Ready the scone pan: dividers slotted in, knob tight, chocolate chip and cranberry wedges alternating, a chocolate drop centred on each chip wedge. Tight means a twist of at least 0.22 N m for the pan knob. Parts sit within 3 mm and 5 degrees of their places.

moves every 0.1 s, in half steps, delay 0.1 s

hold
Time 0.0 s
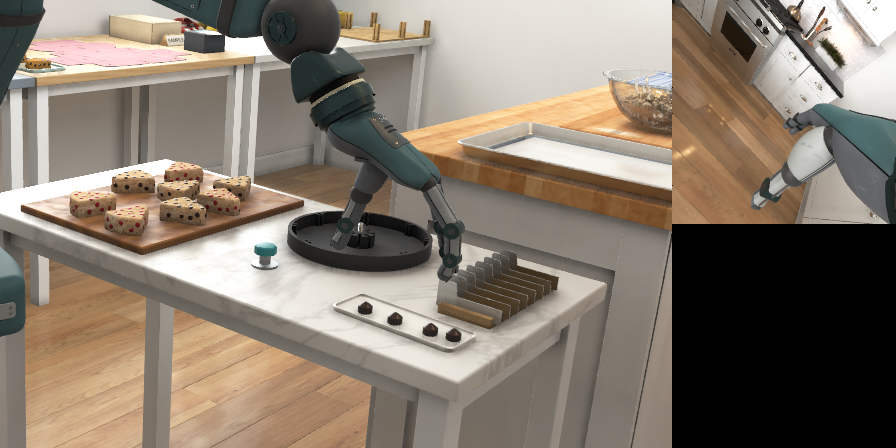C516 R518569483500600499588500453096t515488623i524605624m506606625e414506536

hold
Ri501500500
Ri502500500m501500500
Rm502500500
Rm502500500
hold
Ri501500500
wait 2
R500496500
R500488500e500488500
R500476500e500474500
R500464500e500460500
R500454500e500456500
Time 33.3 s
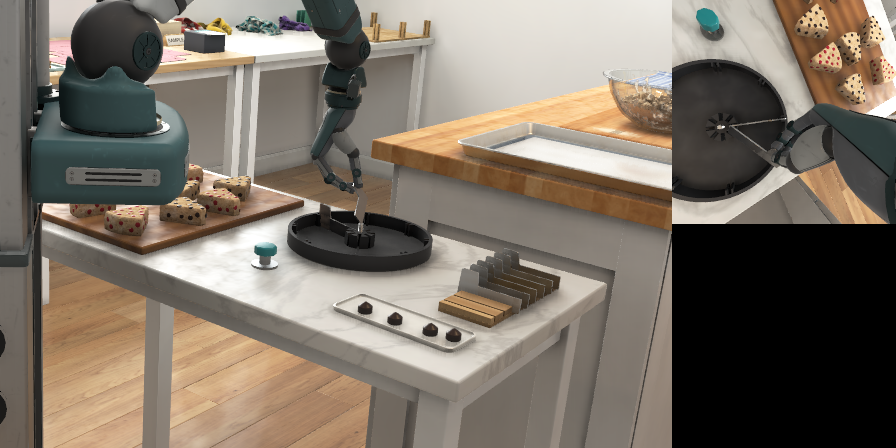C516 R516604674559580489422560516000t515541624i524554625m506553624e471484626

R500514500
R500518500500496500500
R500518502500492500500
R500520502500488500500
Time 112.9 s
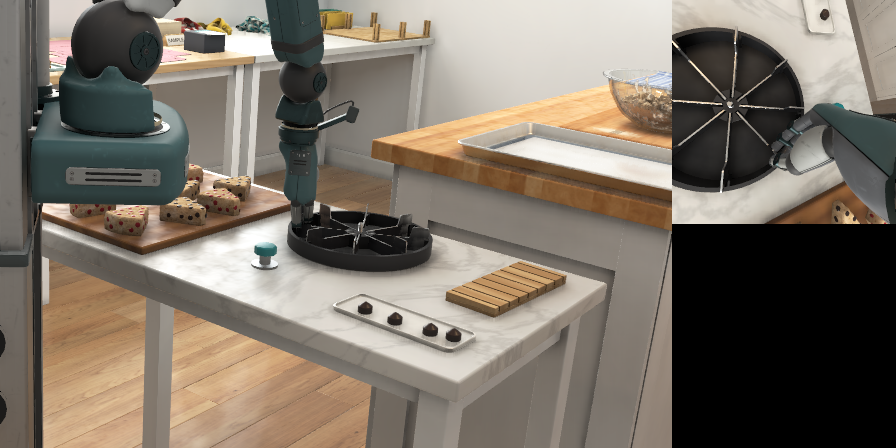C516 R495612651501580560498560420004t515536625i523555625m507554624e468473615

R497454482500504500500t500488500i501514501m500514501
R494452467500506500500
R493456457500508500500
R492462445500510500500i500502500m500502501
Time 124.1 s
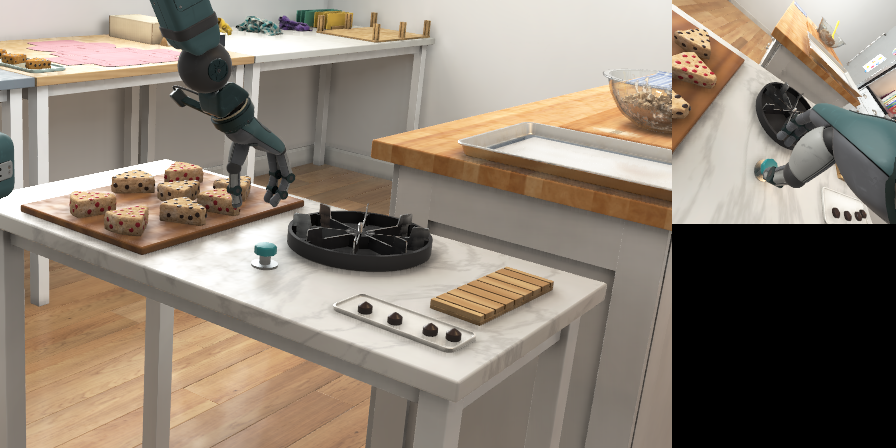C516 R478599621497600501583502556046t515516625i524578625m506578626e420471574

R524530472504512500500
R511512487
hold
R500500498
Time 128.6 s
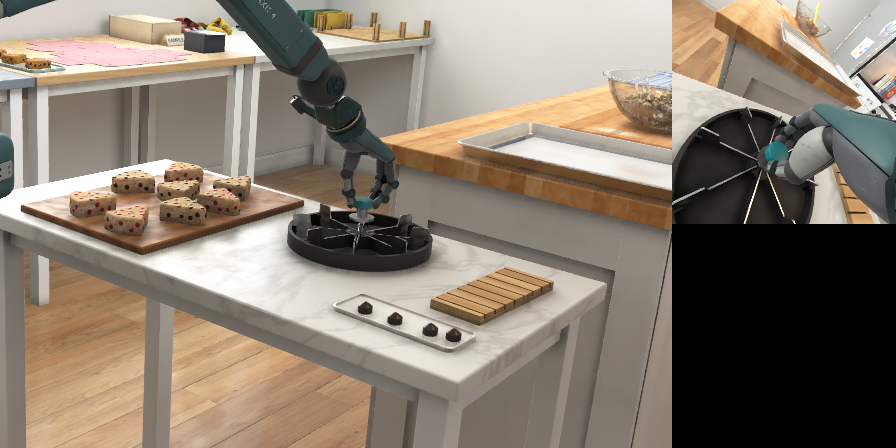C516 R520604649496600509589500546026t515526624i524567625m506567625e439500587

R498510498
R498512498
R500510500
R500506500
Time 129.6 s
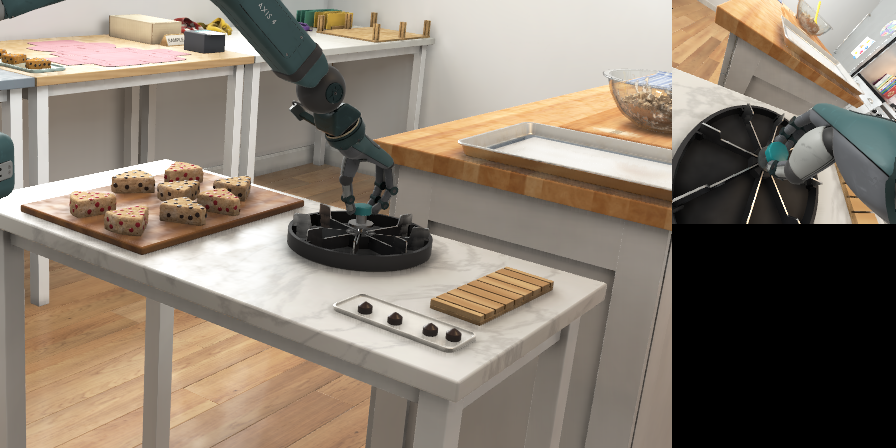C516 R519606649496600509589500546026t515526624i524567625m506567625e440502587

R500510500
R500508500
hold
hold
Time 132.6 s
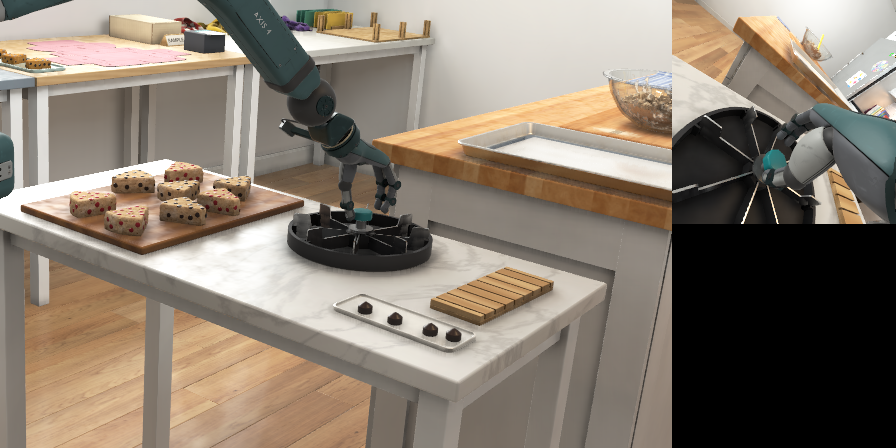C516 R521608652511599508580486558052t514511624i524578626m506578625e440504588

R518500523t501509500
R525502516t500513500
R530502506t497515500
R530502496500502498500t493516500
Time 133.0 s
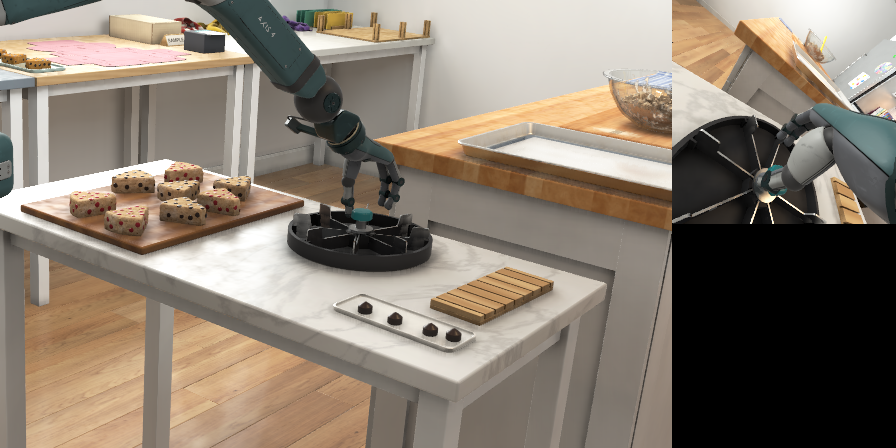C516 R524608657510599508580487559056t521507624i524578626m506578625e440508590

R525502484500504498500t491513499
R518500473500504498500
R504502470t486500500
R492504473500502500500t488494500
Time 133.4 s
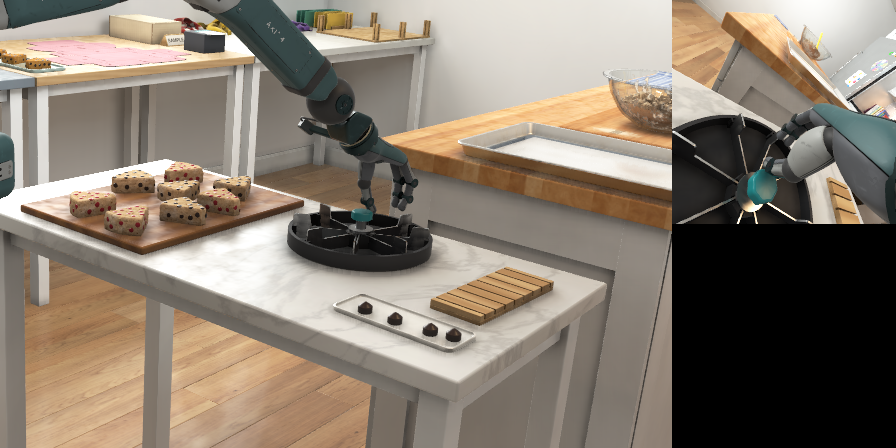C516 R529607655511599508581486557035t520528623i524578626m506578625e442510589

R481504483t491490501
R475502488t496489501
R472500498500498500500t500489501
R473500508500496500500t503491501
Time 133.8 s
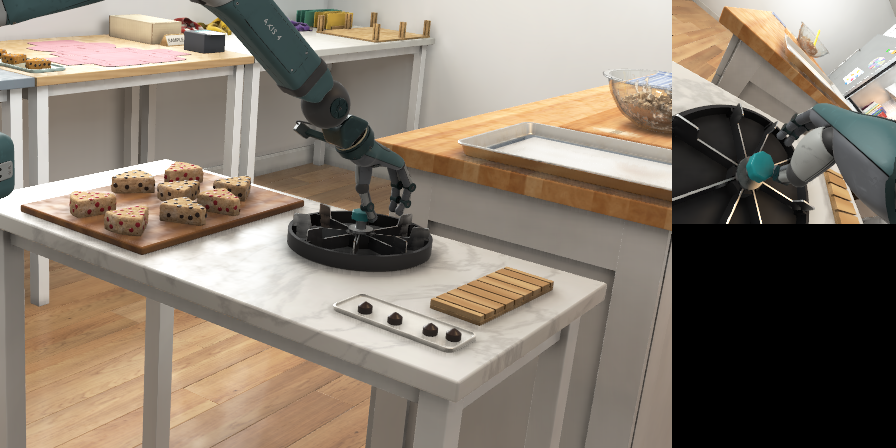C516 R527608650511599508582486556041t507522623i524578626m506578625e442506587

R477500518500494500500t506493501
R484500525t509497501
R496500528500496500500t512501501
R508500527t513505501
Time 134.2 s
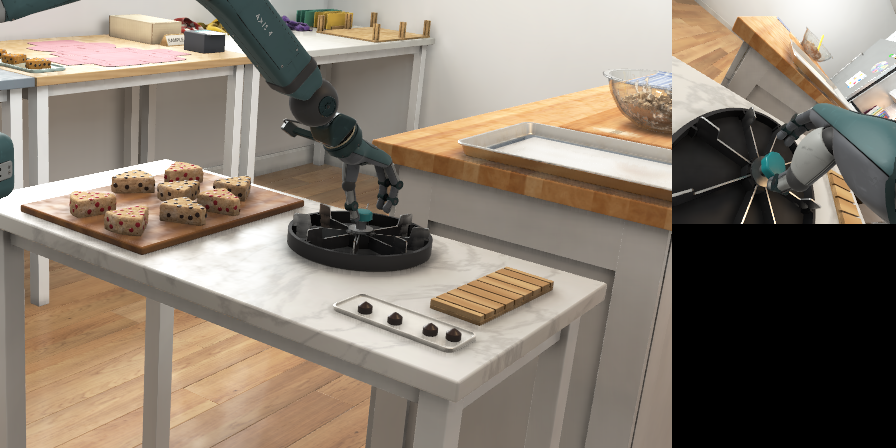C516 R522608653511599508580486558055t508508624i524578626m506578625e440505589

R518500523t511509500
R525500516t506513500
R528500506t501514499
R529500494500504500500t498513499
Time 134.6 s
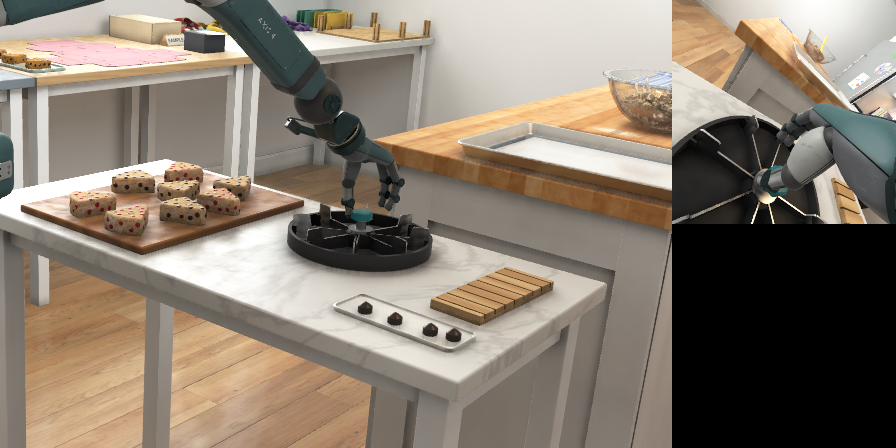C516 R525608657511599508580487559053t524510625i524578626m506578625e441509590

R525500482t496511499
R520500475500504498500t490507500
R508500471t487500500
R494502471500502500500t486494501
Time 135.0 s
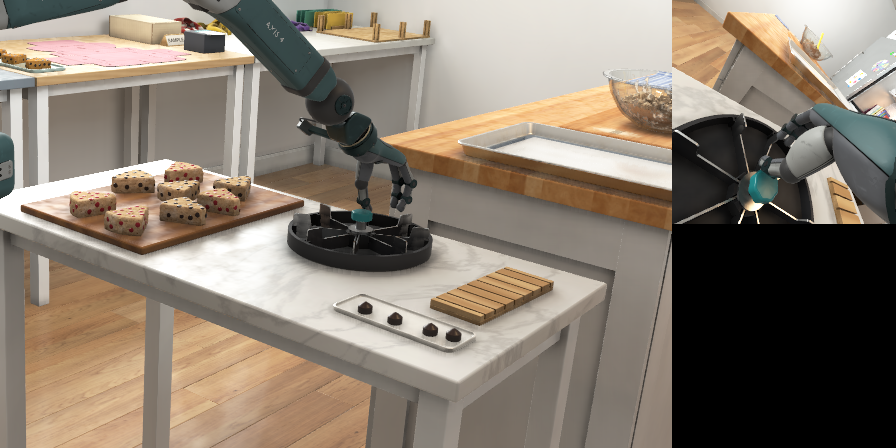C516 R529608654511599508581486556035t525529622i524578626m506578625e442509588

R482504479t488488501
R473506486t491485502
R470506496500498500500t495482502
R469504508500496500500t500483502
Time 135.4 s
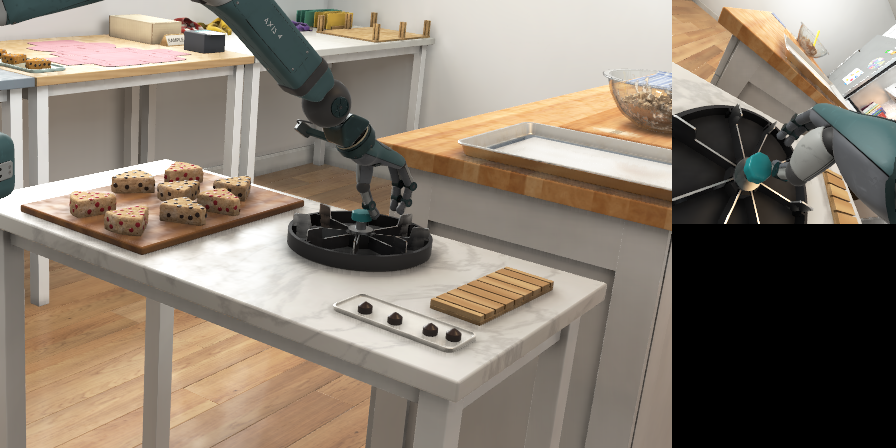C516 R527608650512599508582486556036t509527622i524578626m506578625e442506587

R469502510500496500500t504487501
R470500504500496500500t508493501
R476500496t507498501
R488500495t505505501
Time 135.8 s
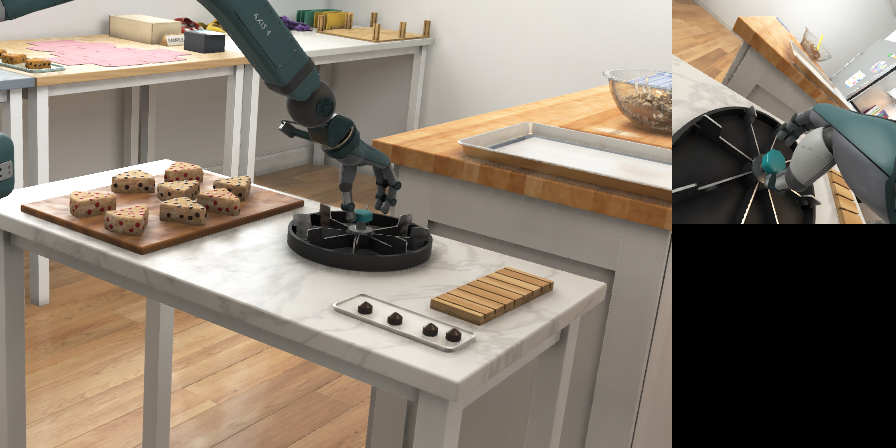C516 R521608651512599508580486558054t510509624i524578626m506578625e439503588

Rt502507500
hold
hold
R508500499t500502500
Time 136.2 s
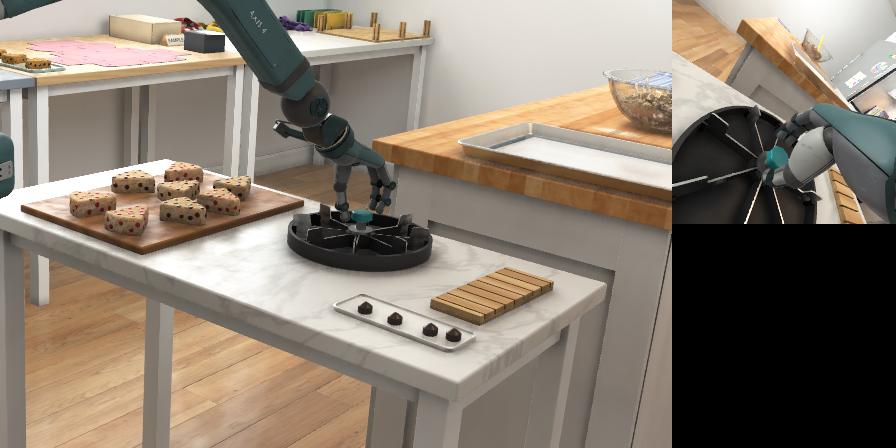C516 R519608651511599508580486558049t515514625i524578626m506578625e439502588

R518500501500502500500
R517500515500500500500
R510500527500498500500
R510500533500496500500
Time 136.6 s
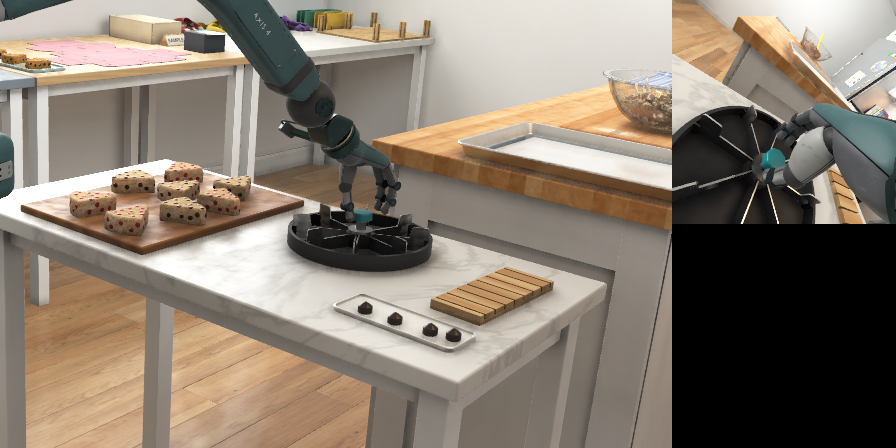C516 R522608652511599508580486558051t515512625i524578626m506578625e440503588

R514500529t502508500
R522502522t502512500
R527502512t500516499
R530502502500502498500t496518499
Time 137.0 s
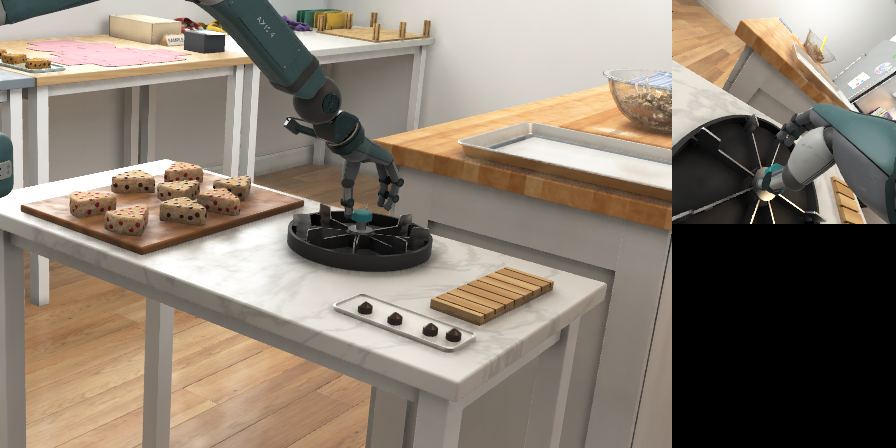C516 R523608657510599508580487559058t519505625i524578626m506578625e440508590

R529502490500504498500t492517499
R524502480500504498500t491512499
R512502473t488504499
R498504474500502500500t489498500
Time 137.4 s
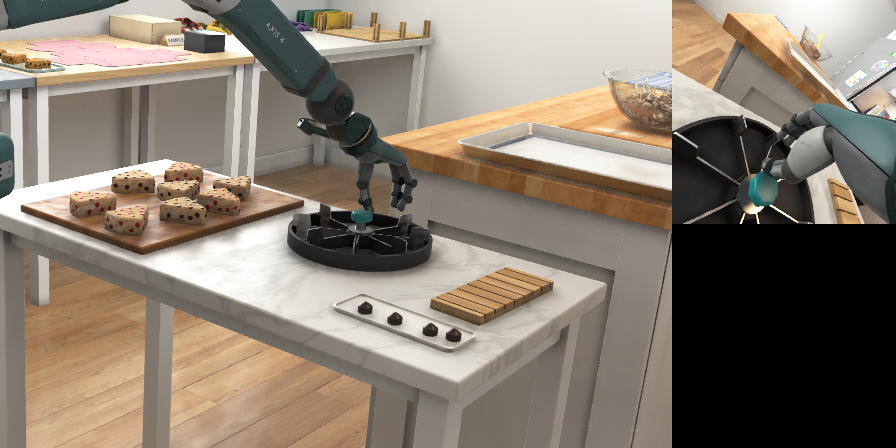C516 R529608655511599508581486557037t521526623i524578626m506578625e442510589

R486502479t491494500
R479500484500500500500t494491501
R475500490t498489501
R474500500500498500500t502489501
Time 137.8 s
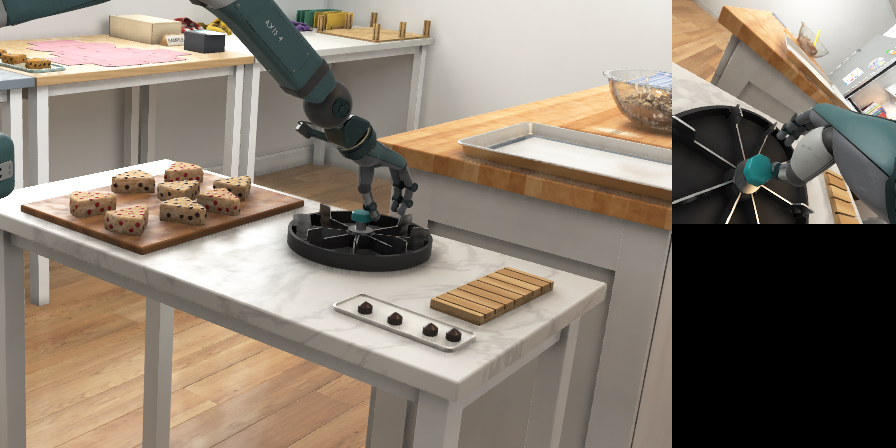C516 R528608650511599508582486556038t509525623i524578626m506578625e442507587

R475502512500496500500t504490501
R478502522500496500500t507491501
R486500527500496500500t510496502
R500500528500496500500t513501502
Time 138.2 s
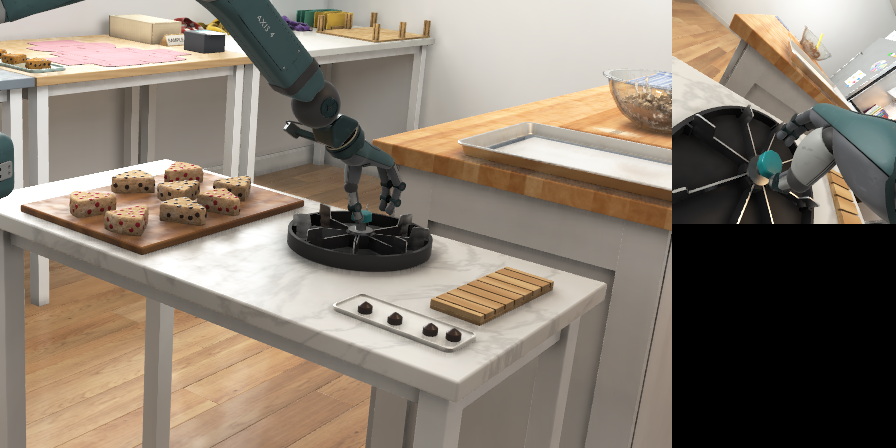C516 R523608652511599508580486558052t505511623i524578626m506578625e440505588

R512500525t512506501
R521500520t508510501
R527500514t504513500
R530500504502502500500t500515500
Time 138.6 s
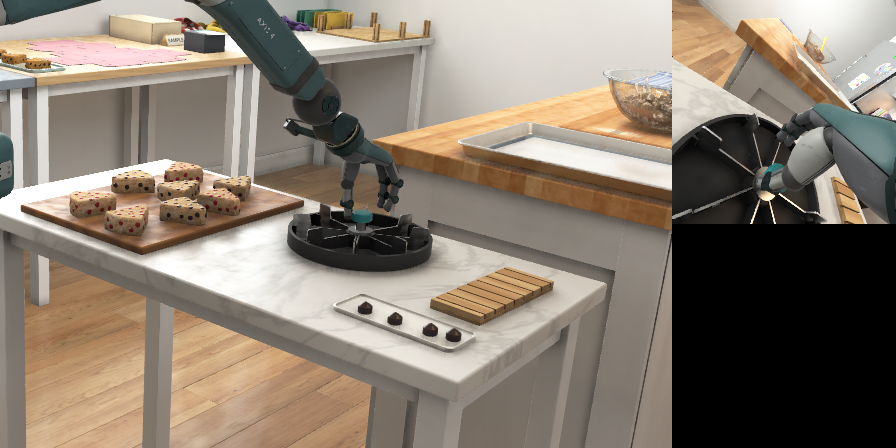C516 R523608657511599508579487559058t520505625i524578626m506578625e440508590

R529500492500504500500t497514499
R526498480500504498500t495511499
R516500473500504498500t491506499
R502502470t489498500
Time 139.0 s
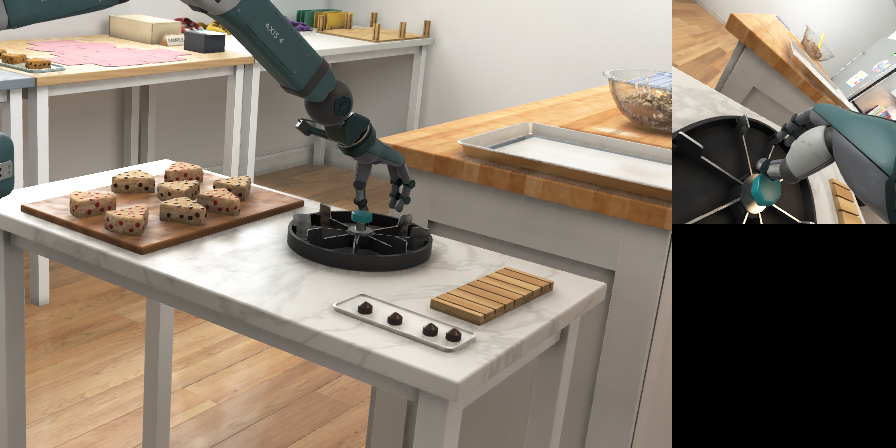C516 R529608656511599508581486557040t528523623i524578626m506578625e442511590

R492504473500502500500t488493501
R494504473500502500500t486488502
R498504470500504500500t489484502
R482502473500502500500t492485501
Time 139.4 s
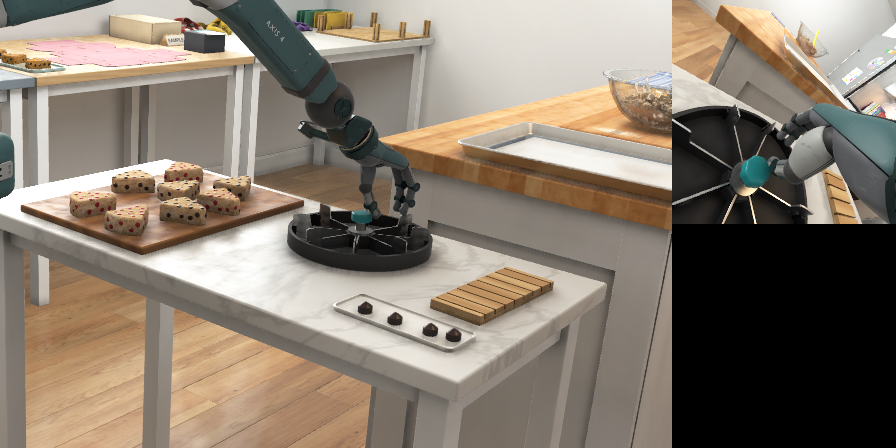C516 R529608650512599508582486555036t515527623i524578626m506578625e443508587

R461498481500498500500t501494501
R451498508498494500500t505499501
R458500531500492500500
R476502528t504502500
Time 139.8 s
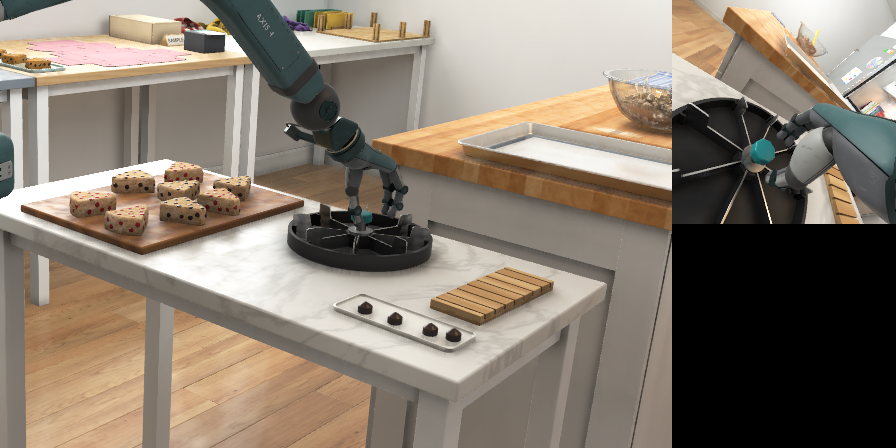C516 R523608647512599508582486556049t511514624i524578626m506578625e440502586

R491500513500498500500
hold
hold
R496500502485480485500t500501500i500499500m500499500
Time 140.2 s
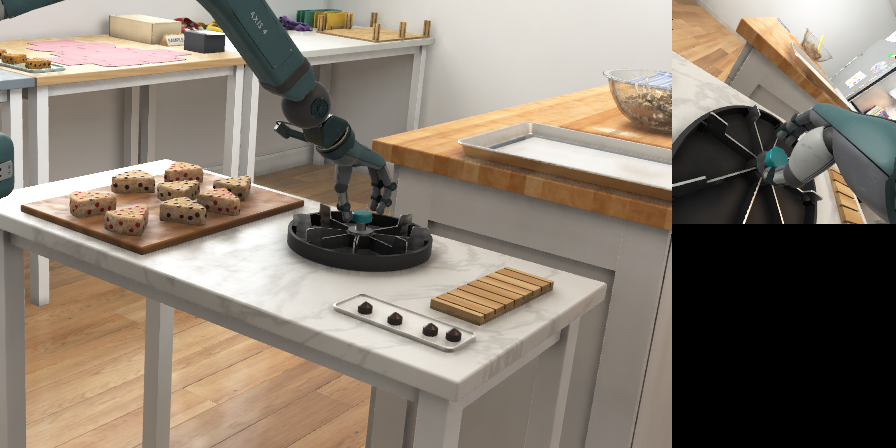C516 R520608651511599508580486558047t515516625i524578626m506578625e439502588

R494502500472458470500t500505499i500497499m500497499
R492502499467450461500t500501500i500499500m500499500
R490504501465450461500t501506499i499497499m500497499
R490506501465450459500t500499500i500501500m500501500
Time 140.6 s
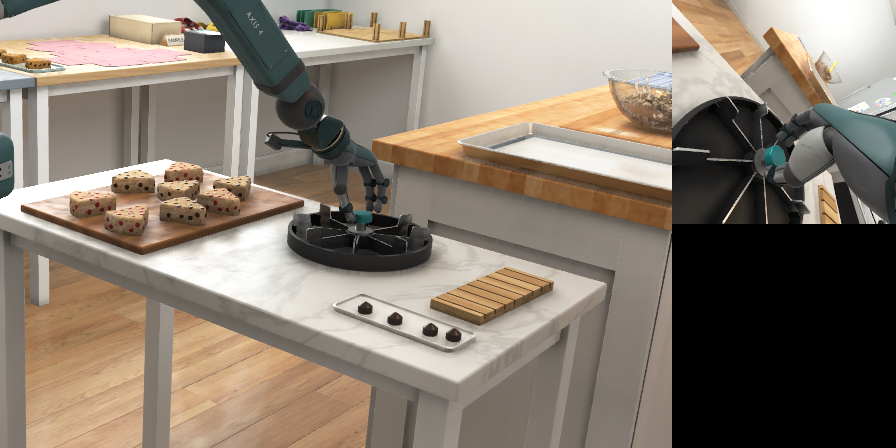C516 R519609650528596498562484577042t515519624i524576625m506576625e438501589

R490506497465452459500t500505500i500497500m500497500
R492506495463454457500t500498501i500500501m500500501
R492506497465458459500
R494506500478472474500t500497500
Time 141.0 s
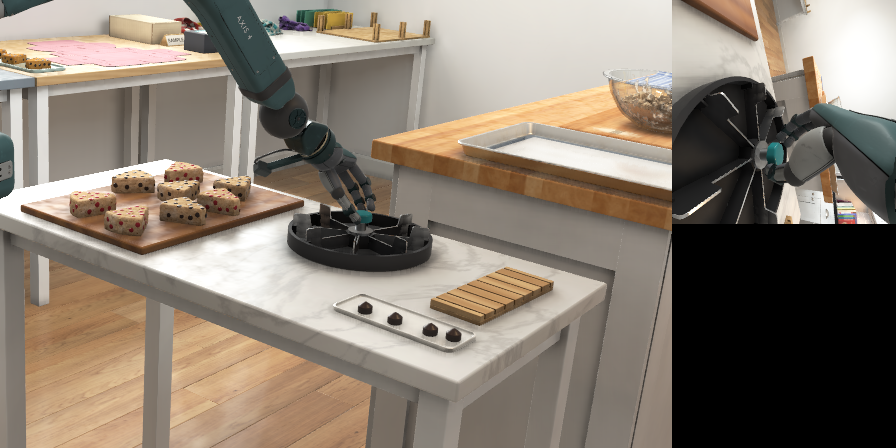C516 R519609650557582489528493596038t515521624i524575625m506575625e437501590

R498502500491490489500
hold
R500500498500500500500
Rt500505500i500494500m500494500
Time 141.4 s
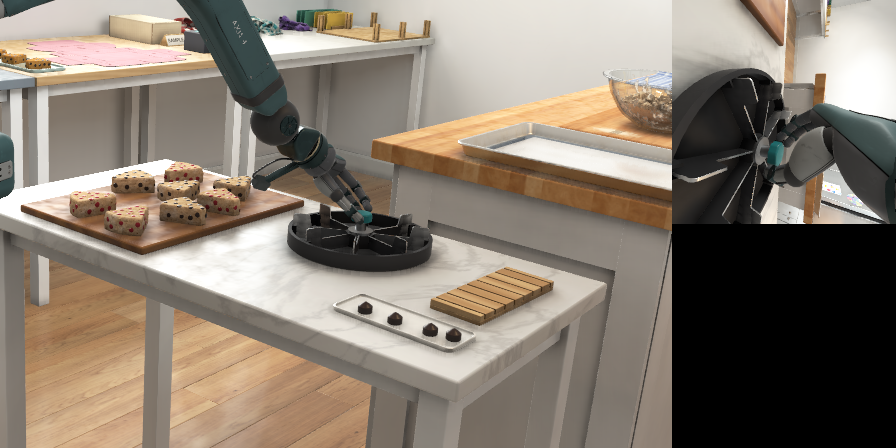C516 R518609650567573489516500599042t515518624i524575626m506575626e437501591

hold
Rt500505500i500494500m500494500
Rt500504500i500494500m500494500
Rt500504500i500498500m500494500
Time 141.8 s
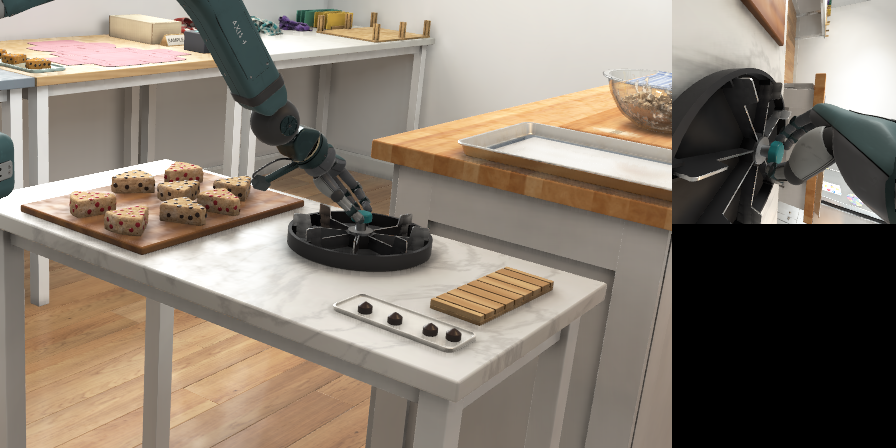C516 R518609650567573489516500599030t515524624i524569626m506569626e437501591

Rt500504500m500494499
Rt500504499i500494499m500497499
Rt501516496i499488497m500492496
R500500500500502502500t502523493i498485496m499488495
R500500500505508508500t502526491i498485495m499487494
R502498500509514515500t503527491i498484495m499487495
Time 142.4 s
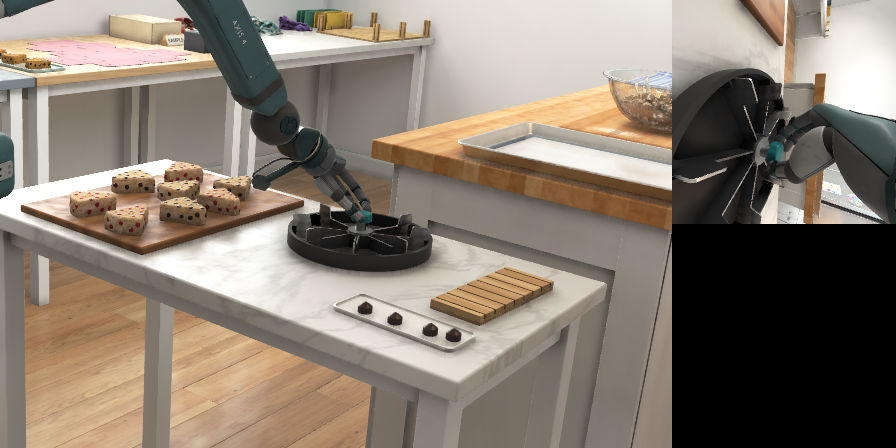C516 R518609650566574489517500599025t515526624i524567626m506565625e437501591

R504498498511516519500t503528490i498483495
R504498498510518521500t504529489m500488495
R504500498510518521500
R504500498510518521500t505532487i496482494m500486495
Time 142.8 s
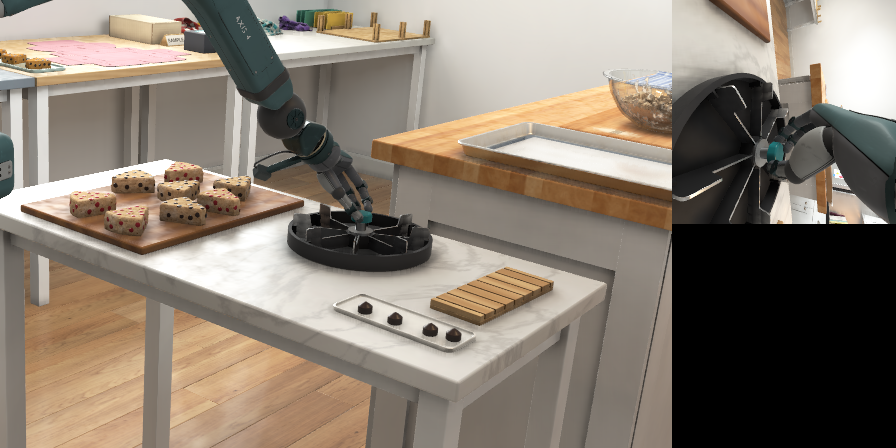C516 R518609650556582488527496596023t514527624i525566626m505564624e437501590

R504500498511520519500
R504500498511520519500
R506500498510520521500
R506500496510522521500
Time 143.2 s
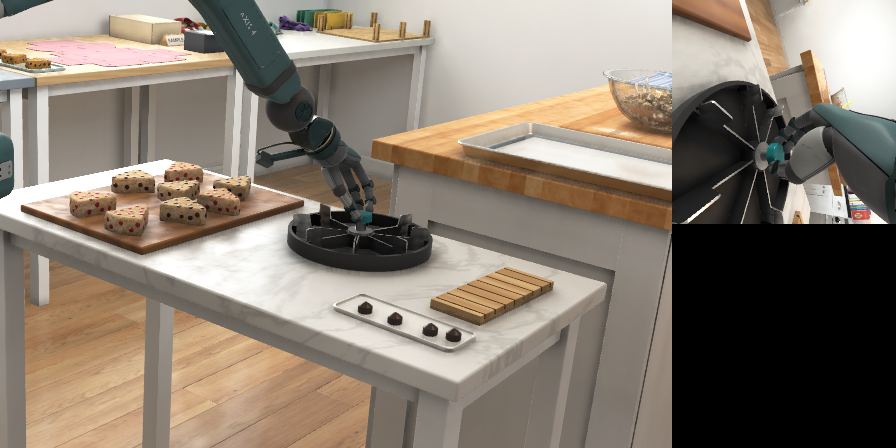C516 R518609650544589488540492591022t512527624i524565626m505564624e437501590

R506502496511522519500t508533487
R506502496509522519500
R506502496509520519500
R506504496508522521500
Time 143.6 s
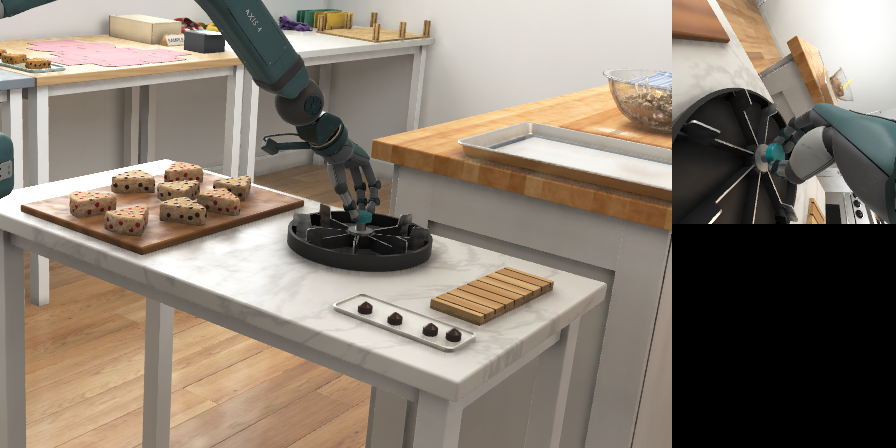C516 R519608650530595490554492584022t513527624i524564626m505564624e438501589

R504504496508522521500
R504504496509522519500
R504506496509522519500
R504506496509524519500
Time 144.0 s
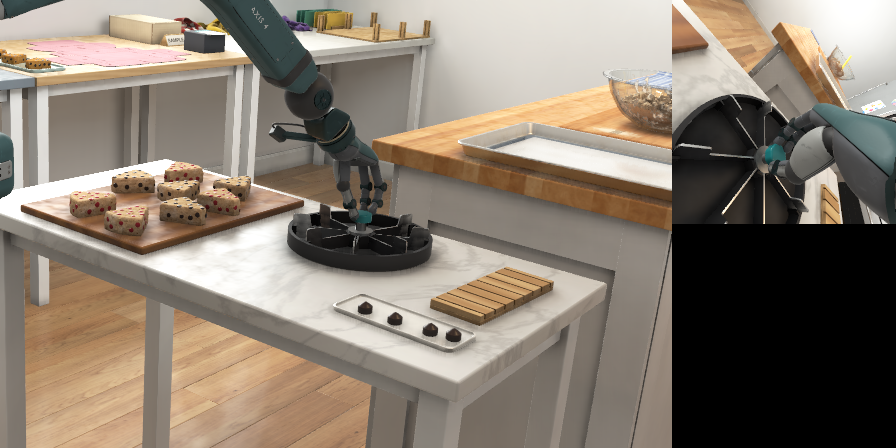C516 R519608650516598493566494575022t512527624i524564626m505565624e439502589

R506506494509524519500t510533487
R504506494507524519500
R504508494503516514500
hold
